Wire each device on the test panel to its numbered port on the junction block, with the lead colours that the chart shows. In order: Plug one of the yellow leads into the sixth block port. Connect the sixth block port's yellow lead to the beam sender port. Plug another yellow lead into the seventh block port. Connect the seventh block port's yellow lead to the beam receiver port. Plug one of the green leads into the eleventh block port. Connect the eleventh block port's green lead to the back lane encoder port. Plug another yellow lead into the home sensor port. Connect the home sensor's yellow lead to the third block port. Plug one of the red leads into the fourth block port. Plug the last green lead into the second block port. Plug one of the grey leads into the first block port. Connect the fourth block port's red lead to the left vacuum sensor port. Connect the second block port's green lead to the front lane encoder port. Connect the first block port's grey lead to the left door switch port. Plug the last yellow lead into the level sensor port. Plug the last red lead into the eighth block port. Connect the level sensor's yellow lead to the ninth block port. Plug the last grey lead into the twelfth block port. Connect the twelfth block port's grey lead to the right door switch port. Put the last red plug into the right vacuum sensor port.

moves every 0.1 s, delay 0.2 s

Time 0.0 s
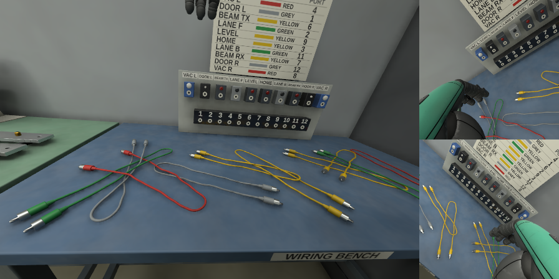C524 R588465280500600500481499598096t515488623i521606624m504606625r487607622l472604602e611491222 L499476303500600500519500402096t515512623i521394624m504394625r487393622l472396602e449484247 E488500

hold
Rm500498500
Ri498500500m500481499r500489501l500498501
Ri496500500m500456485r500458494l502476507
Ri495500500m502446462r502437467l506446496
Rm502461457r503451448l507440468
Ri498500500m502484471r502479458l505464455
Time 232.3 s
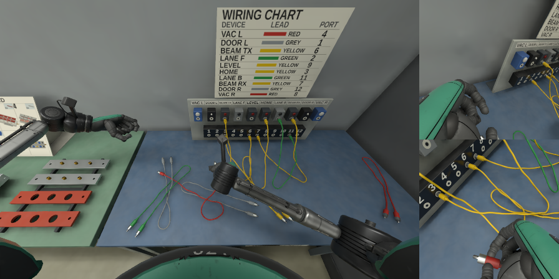C546 R510621329448568551585545528002t518534606i519556608m506545562r490543556l478542551e586595257 L426595347573565480477495403011t517472606i517434608m506457574r490460566l478461560e380563250 E500545

R532515514489516505500e492507492
R522516523488512504500
R512510536492507502500
R505504547
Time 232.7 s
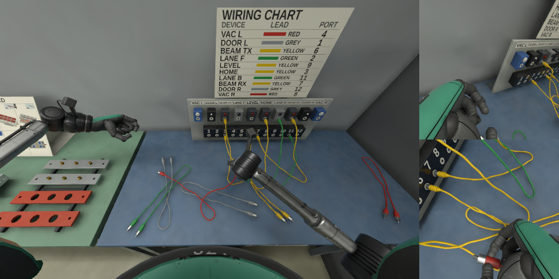C546 R526625334454571554584554500002t518534606i519556608m506545562r490543556l478542551e584598254 L426595347573565480477495403011t517472606i517434608m506457574r490460566l478461560e380563250 E500545

R501502550
R499503548500500500500e483490531
R499506542e486490527
R500509536
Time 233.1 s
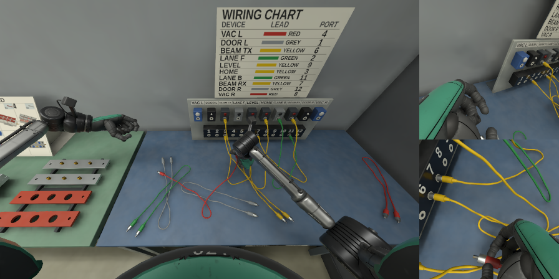C546 R528627353456573552583555494002t518534606i519556608m506545562r490543556l478542551e577595265 L426595347573565480477495403011t517472606i517434608m506457574r490460566l478461560e380563250 E500545

R500512531
R500512527
R499508516
hold
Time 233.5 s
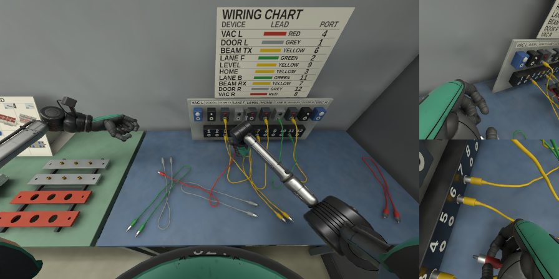C546 R528631368456573552583555494002t518534606i519556608m506545562r490543556l478542551e571592274 L426594347573565480477495403011t517472606i517434608m506457574r490460566l478461560e380563250 E500545

R500500500
hold
hold
hold
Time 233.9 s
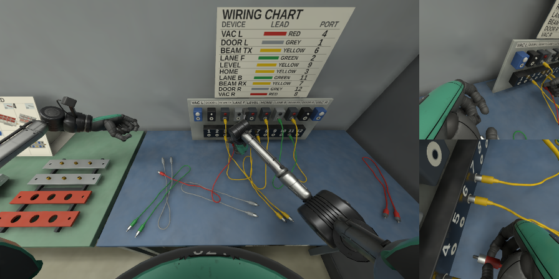C546 R528633371456573552583555494002t518534606i519556608m506545562r490543556l478542551e570592274 L426594347573565480477495403011t517472606i517434608m506457574r490460566l478461560e380563250 E500545

hold
hold
hold
hold
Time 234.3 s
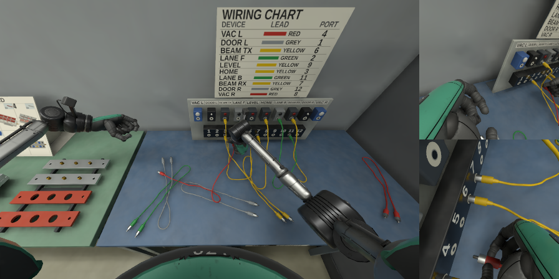C546 R528633371456573552584555494002t518534606i519556608m506545562r490543556l478542551e570592274 L426594347573565480477495403011t517472606i517434608m506457574r490460566l478461560e380563250 E500545

hold
hold
hold
hold
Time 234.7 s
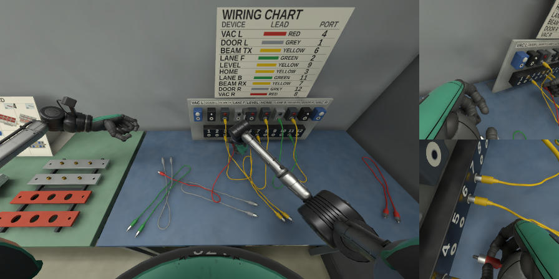C546 R528633371456573552584555494002t518534606i519556608m506545562r490543556l478542551e570592274 L426594347573565480477495403011t517472606i517434608m506457574r490460566l478461560e380563250 E500545

hold
hold
hold
hold
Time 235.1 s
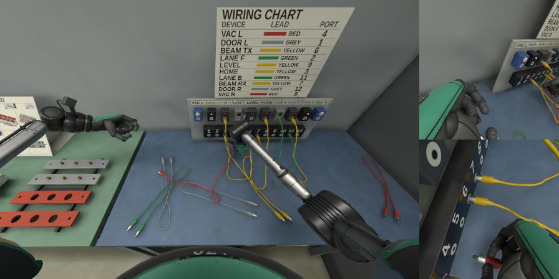C546 R528633371456573552584555494002t518534606i519556608m506545562r490543556l478542551e570592274 L426594347573565480477495403011t517472606i517434608m506457574r490460566l478461560e380563250 E500545

hold
hold
hold
hold
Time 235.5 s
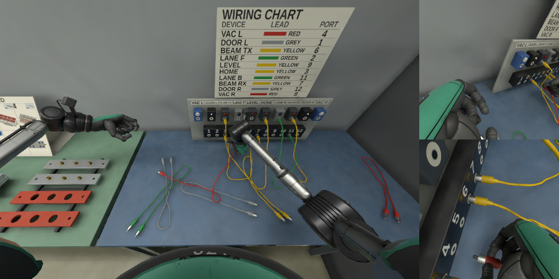C546 R528633371456573552584555494002t518534606i519556608m506545562r490543556l478542551e570592274 L426594347573565480477495403011t517472606i517434608m506457574r490460566l478461560e380563250 E500545

hold
hold
hold
hold
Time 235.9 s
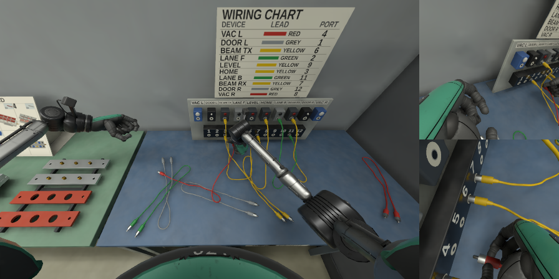C546 R528633371456573552584555494002t518534606i519556608m506545562r490543556l478542551e570592274 L426594347573565480477495403011t517472606i517434608m506457574r490460566l478461560e380563250 E500545

hold
hold
hold
hold
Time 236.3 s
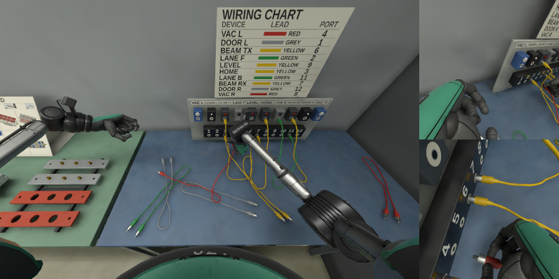C546 R528633371456573552584555494002t518534606i519556608m506545562r490543556l478542551e570592274 L426594347573565480477495403011t517472606i517434608m506457574r490460566l478461560e380563250 E500545

hold
hold
hold
hold
